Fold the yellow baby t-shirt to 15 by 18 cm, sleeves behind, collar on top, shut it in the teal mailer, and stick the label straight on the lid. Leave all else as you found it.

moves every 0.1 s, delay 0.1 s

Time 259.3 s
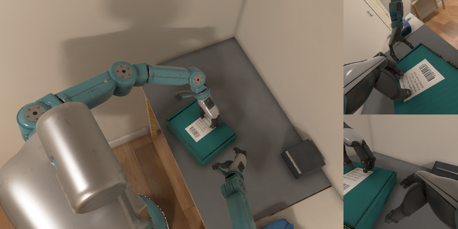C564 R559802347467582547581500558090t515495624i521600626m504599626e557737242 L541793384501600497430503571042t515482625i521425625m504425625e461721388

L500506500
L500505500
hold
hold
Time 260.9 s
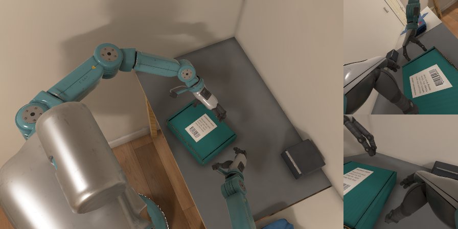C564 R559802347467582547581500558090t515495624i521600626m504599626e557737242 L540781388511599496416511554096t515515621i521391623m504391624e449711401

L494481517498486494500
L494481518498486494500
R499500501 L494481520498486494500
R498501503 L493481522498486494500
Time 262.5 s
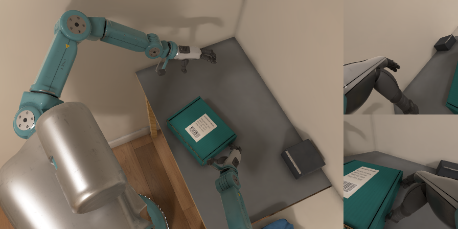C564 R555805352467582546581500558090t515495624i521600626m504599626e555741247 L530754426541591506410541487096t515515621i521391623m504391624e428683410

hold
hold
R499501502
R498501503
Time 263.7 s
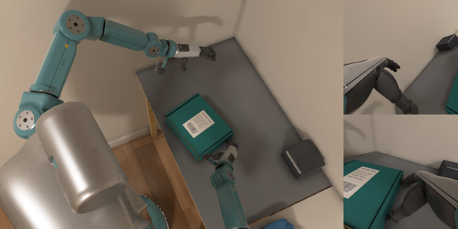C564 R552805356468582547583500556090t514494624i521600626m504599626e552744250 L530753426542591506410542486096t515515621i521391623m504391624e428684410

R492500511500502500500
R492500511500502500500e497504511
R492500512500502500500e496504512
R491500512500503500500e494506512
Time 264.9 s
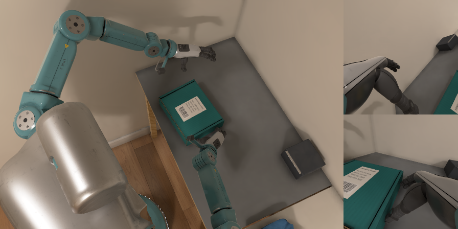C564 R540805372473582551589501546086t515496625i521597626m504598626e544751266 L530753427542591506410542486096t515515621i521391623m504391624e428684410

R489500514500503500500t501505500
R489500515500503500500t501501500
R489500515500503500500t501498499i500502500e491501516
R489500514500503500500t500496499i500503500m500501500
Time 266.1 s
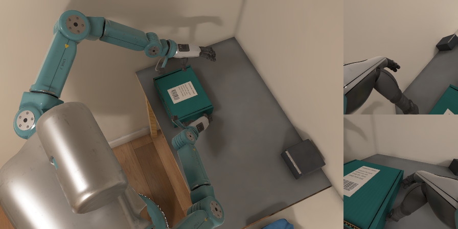C564 R527805390479582554593500536087t515496625i521598626m504598626e530754285 L530753427542591506410542486096t515515621i521391623m504391624e428684410

R492500511t500504500i500498500m500499500e493495512
R493500511t500505501i500497501e494495512
R493500510
R494500509t501501500i501499500
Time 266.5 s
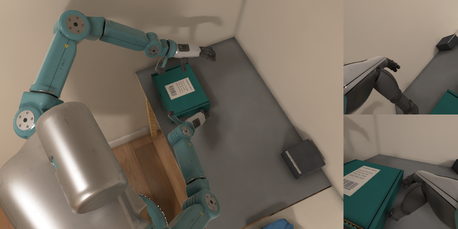C564 R524805395479582554594500535084t515499625i520597626m504598626e526753290 L530753426542591506410542486096t515515621i521391623m504391624e428684410

R495499508t500499500
R495499507e497494509
R495500506t500498500i500502500m500501500e499493509
R497501505e500494507
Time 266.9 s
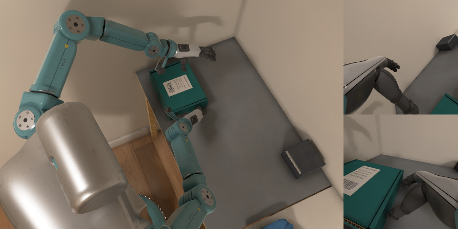C564 R522805399479582554594500535083t515499626i521596626m504597626e524751294 L530753426542591506410542486096t515515621i521391623m504391624e428684410

Rt500498500
Rt500501500i500499500m501500500
R499500500t501506500i500496500m500498500
Rt501508501i500495501m500497500
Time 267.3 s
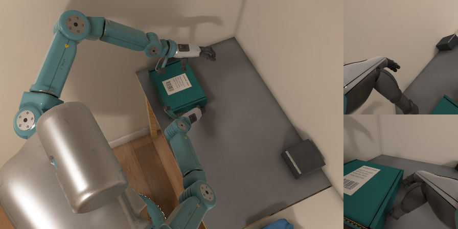C564 R521805400479582554594500535085t515497626i521597626m504598626e524750296 L530753427542591506410542486096t515515621i521391623m504391624e428684410

R500500499
R502499495t501500500i501500500m501500500
R505498490t500496499i500502499m500501500
R507498486t500490498i500507498m500504500
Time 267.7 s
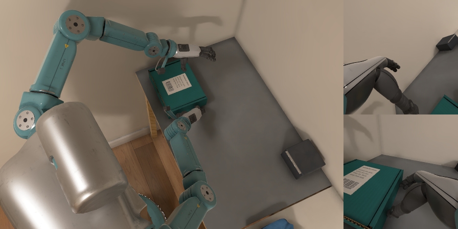C564 R521805399479582554594500535075t515504626i521593627m504596626e525750295 L530753427542591506410542486096t515515621i521391623m504391624e428684410

R507497484i500506499
R508495482500500499500
R508494481499500498500
R509493480498499497500t500499500e516498484
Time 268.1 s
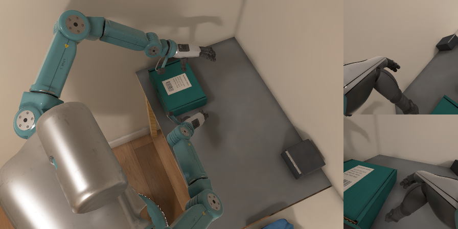C564 R524803392480582554594500535089t515495625i521600626m504599626e530752288 L530753427542591506410542486096t515515621i521391623m504391624e427684410

R509492480498498495500e517496485
R509491480498498494500e516497485
R509490479498498494500e515497484
R510487479497498494500e516495484
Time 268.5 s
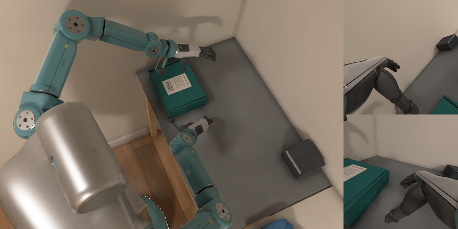C564 R528800383485585551593494537090t515494625i521600626m504599626e537751281 L530753426542591506410542486096t515515621i521391623m504391624e428684410

R510486479497498493500e515494485
R509486479497498493500e514494485
R509485480497498494500e514493485
R509484481498498494500e514492487
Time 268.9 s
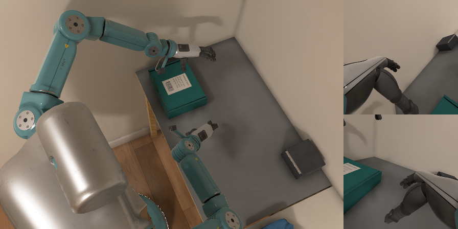C564 R533794374492588548591486540090t515494625i521600626m504599626e543749274 L530753427542591506410542486096t515515621i521391623m504391624e427684410

R508483483498498494500
R508483484498498494500
R507483485498498495500
R507484486498499495500
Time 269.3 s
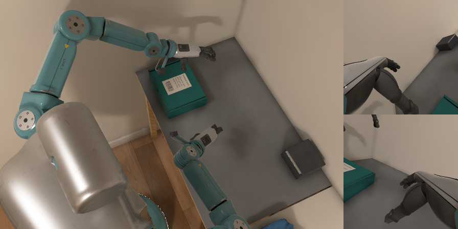C564 R536787366499589545588480543090t515494625i521600626m504599626e549746268 L530753427542591506410542486096t515515621i521391623m504391624e427684410

R506485488498499496500
R505487491498499496500
R504489492498499497500
R502494495
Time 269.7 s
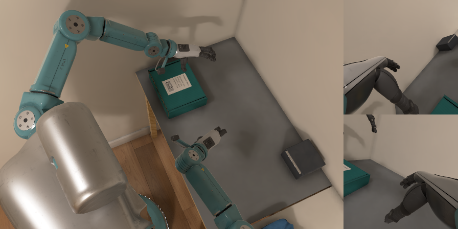C564 R539781361504591542585475546090t515494625i521600626m504599626e552743265 L530753427542591506410542486096t515515621i521391623m504391624e427684410

hold
R500500500
hold
hold
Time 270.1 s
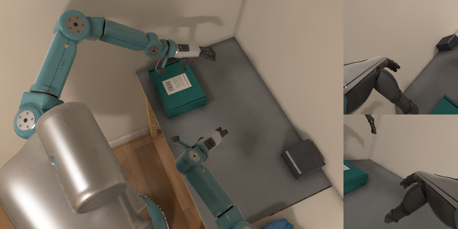C564 R540779359505591541585475546090t515494625i521600626m504599626e553742264 L530753427542591506410542486096t515515621i521391623m504391624e428684410

hold
hold
hold
hold
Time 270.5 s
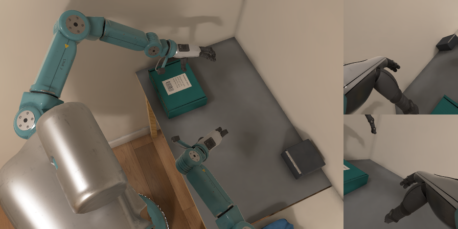C564 R540779359504591541585475546090t515494625i521600626m504599626e553742264 L530753427542591506410542486096t515515621i521391623m504391624e428684410

hold
hold
hold
hold
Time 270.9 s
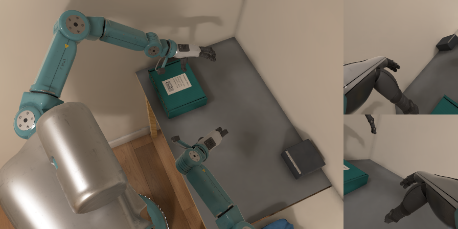C564 R540779359504591541585475546090t515494625i521600626m504599626e553742264 L530753427542591506410542486096t515515621i521391623m504391624e428684410

done
